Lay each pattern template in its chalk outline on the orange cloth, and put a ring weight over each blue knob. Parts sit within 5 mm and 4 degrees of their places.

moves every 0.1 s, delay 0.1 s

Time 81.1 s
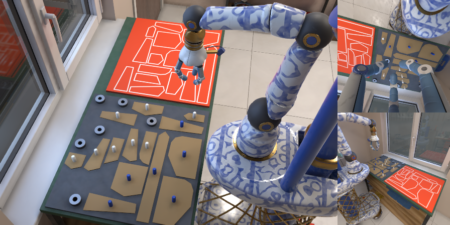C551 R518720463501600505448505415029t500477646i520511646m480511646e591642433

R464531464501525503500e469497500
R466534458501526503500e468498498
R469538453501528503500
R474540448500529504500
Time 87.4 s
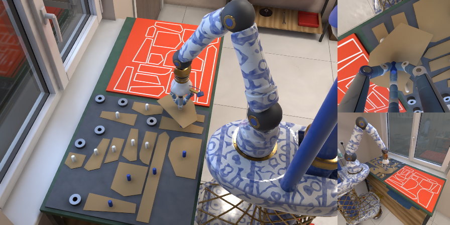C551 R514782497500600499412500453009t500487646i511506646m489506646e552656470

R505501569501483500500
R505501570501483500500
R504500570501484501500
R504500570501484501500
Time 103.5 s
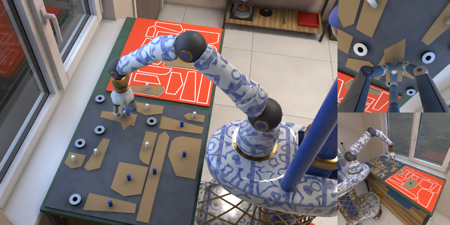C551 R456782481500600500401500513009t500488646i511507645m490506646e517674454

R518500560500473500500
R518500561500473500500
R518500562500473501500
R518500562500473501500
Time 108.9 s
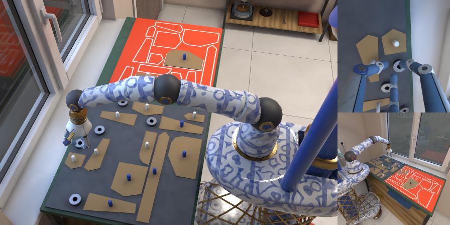C551 R412786441485599499439491579029t500477646i520511646m481511646e499700435

R486500476500512502500
R493500489
hold
hold
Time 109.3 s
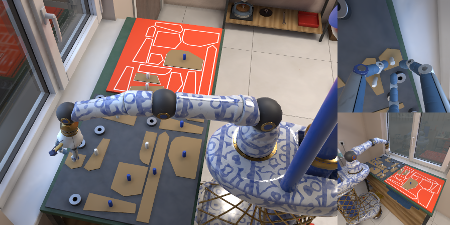C551 R406786432483598502451490587029t500477646i520511646m481511646e497710428

R500500500
R500501500t500502500i499499500m502499500
R500509500t500504500i497498500m504498500
R500518500t500504500
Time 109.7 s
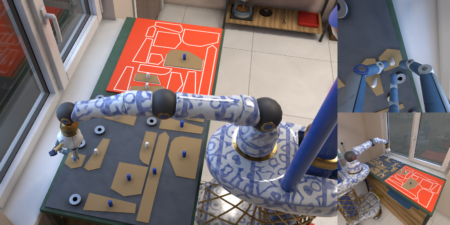C551 R406787432483598502451490587026t500479646i519511646m482511646e497711428

R500520500500501500500t500504500i497498500m504498500
R501516500t500504500i497498500m504498500
R501510500t500504500i497498500m504498500
R500507500t500504500i497498500m504497500
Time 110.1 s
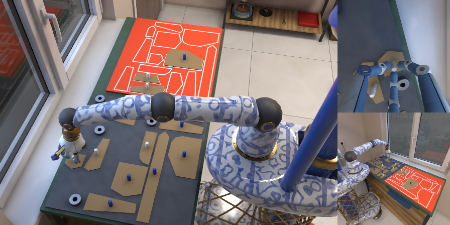C551 R407794432483598502452490587017t500484646i516509646m486508646e496714428

Rt500504500i496498500m504497500
Rt500504500m504497500
Rt500502499i497499499m503498498
Rt500508495i490495494m511494493
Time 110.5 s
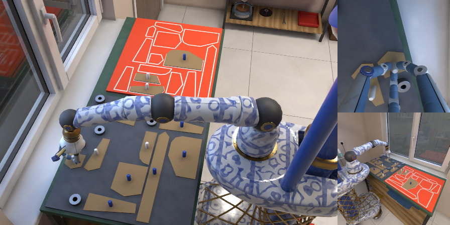C551 R406795432483598502452490587012t500487647i514508647m489507647e496715428

R500498500t500514492i483490489m518490488
R500490500t500515492i481489488m519489487
R501480501500499500500
R503473504500498500500
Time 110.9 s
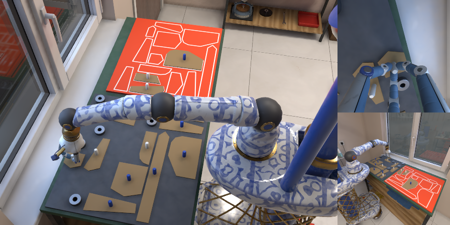C551 R406791432483598502452490587009t500488646i512507645m490506646e497712428

R507471509500495500500i482490489
R515478520500490499500
R523487532500485499500
R532494544500479499500
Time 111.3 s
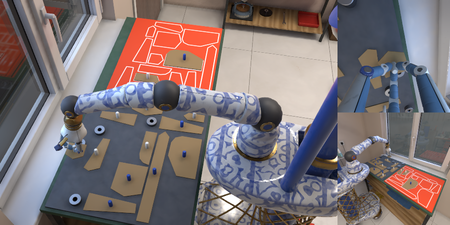C551 R412783440483599500440490580009t500488646i512507645m490506646e500698432

R538497551500475499500
R541499554500474499500
R541500554500473499500
R540499554500473499500
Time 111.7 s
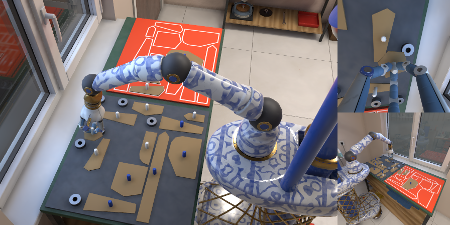C551 R429782462485599494415490552009t500488646i512507645m490506646e508684448

R541499555500473499500
R541499554500473498500
R540500553500473498500
R539500553500473499500
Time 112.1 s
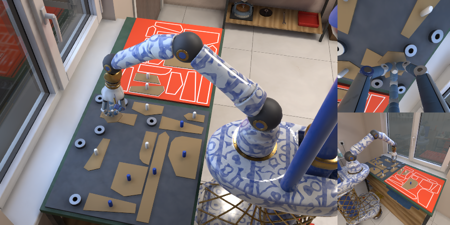C551 R444782482489599490402491520009t500488646i512507645m490506646e515681461

R540500554501473500500
R540500553501473500500
R539500552501474499500
R537500549501476499500
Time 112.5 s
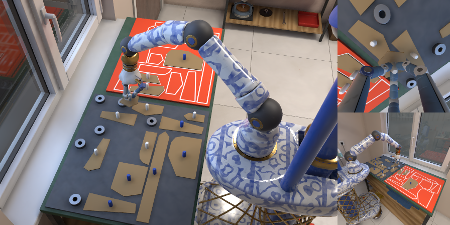C551 R464782508495599488403492476009t500488646i512507645m490506646e527681479

R531500542501479500500
R524500532501483500500
R515500521500489500500
R507500509500495499500
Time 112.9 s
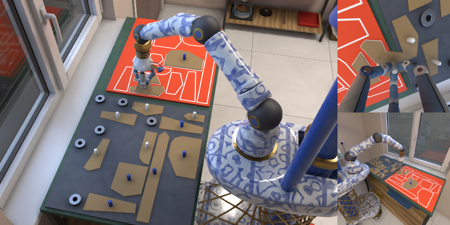C551 R474782522498599487412492453009t500488646i512507645m490506646e533684486

hold
R500500500
hold
hold
B500495500
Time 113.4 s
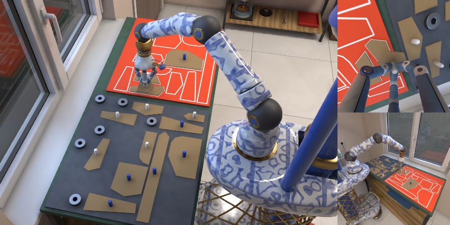C551 R475782523499599487413493452009t500488646i512507645m490506646e533684486

B500487500
B500477501
B501468501
B501460502
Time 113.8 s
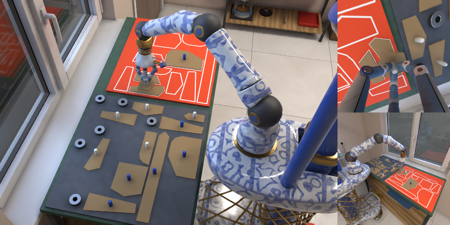C551 R476782529499599488413493452009t500488646i512507645m490506646e534684495

B501454502
B500450502
B501446501
B501446502
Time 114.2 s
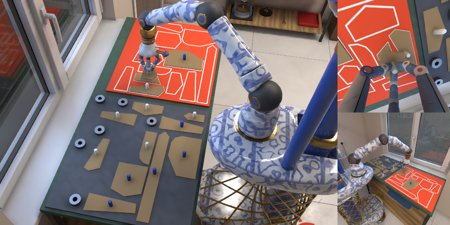C551 R479782548499599487413493451009t500488646i512507645m490506646e538684515

B501446502
B501449502
B501453501
B500460501
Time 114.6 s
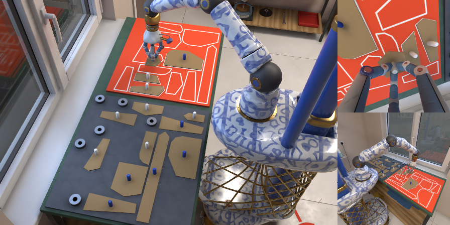C551 R483782569499599487413493451009t500488646i512507645m490506646e542684536

R500499499 B500467501
B500475501
B501485501
B500494500
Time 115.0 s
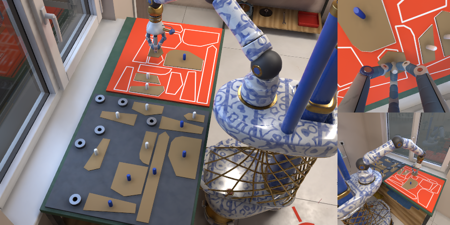C551 R485782581499599487413493451009t500488646i512507645m490506646e543684545

hold
hold
hold
hold
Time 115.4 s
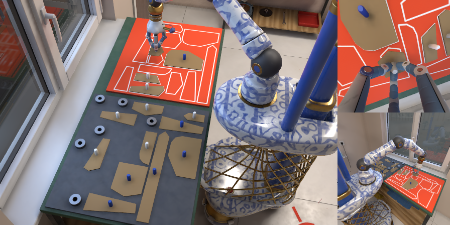C551 R485782582499599487413493451009t500488646i512507645m490506646e544684547

hold
R498510500501501499500
R497521500502501499500
R497526499
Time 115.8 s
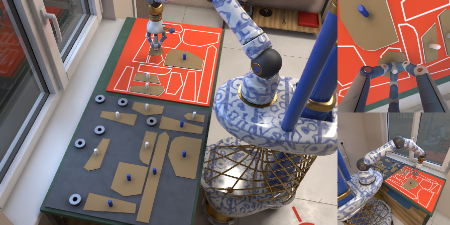C551 R485785582500599488413494451009t500488646i512507645m490506646e542686547

R499523500
R500518500i482489488
R500511500
R500504500
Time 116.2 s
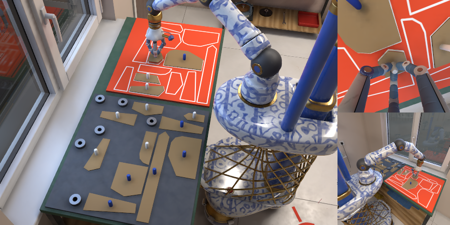C551 R484794582500599489413495451009t500488646i512507645m490506646e540691548

hold
hold
R500501500t500507497i491494495m509494495
R500502500t500501500i499500500m501500500
Rt500499500i501501500m499501500
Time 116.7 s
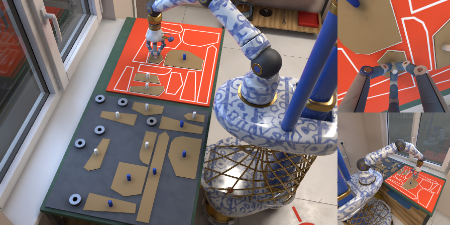C551 R484795582500599489413495451010t500488646i513507646m490506646e540691548

Rt500499500i501501500m499501500
Rt500498499i501501499m498501499
R500498499t500497499i502501499
R501492500t500492500i507504500m492504500
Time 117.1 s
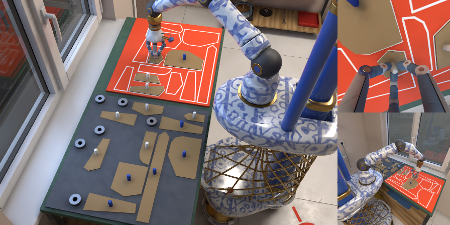C551 R484795582500599489413495451015t500485646i515508645m488507646e540691548

R500485499i506504501m493504501
R500481495500501499500i503502501
R500482489500503499500
R499486477501506500500t500499500
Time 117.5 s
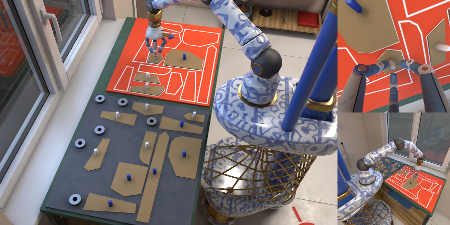C551 R484789581500599489412495452028t500478646i520511646m481511646e541687547

R499492463501510500500
R498496450501513499500m499500500
R497498441501515499500
R497499436501516499500
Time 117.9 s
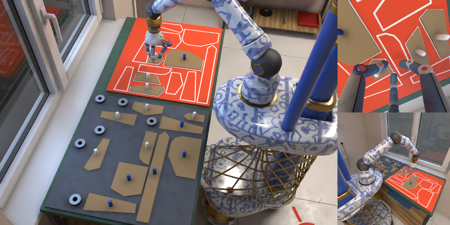C551 R483786560499600492405496469029t500477646i520511646m480511646e540675535

R498499436501516499500
R498499437501516499500
R498499437501517499500
R497500436501517499500
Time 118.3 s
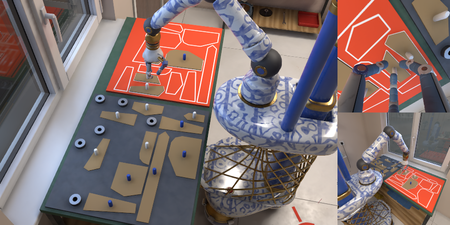C551 R482786537498600494401497490029t500477646i520511646m480511646e539668523

R497500436501516499500
R498500437501516499500
R498499438501516499500
R497500436501517499500
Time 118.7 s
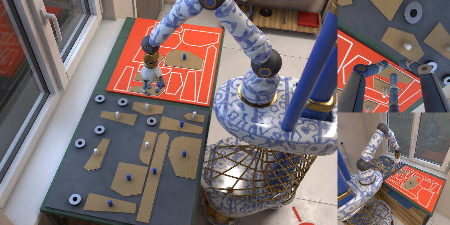C551 R481786506497600497401498517029t500477646i520511646m480511646e536663501

R497500436501516499500
R497500438501516499500
R497500437501517499500
R497500437501516499500
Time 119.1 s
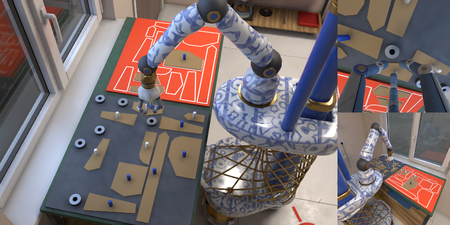C551 R480786483498600499407499537029t500477646i520511646m480511646e535663488

R498500437500516499500
R498500442500515499500
R497500451500513499500
R498500462500510499500
